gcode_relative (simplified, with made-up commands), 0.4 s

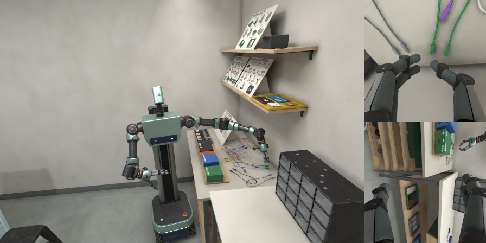R 493 -76 976, -5 84 -54, 7 54 84, 126, tips 0 -75 146, 12 74 147, -12 74 147. L 423 782 909, 27 16 -95, -88 44 -18, 17, tips 0 18 146, 12 -17 147, -12 -16 147. Base. Camera 1587 -103 1800, -92 17 -35, 21 97 -8

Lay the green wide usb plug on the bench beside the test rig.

T2 G91 G1 X-2.1 Y3.8 Z-32.6 A0.0 B0.0 C0.0 S17.3
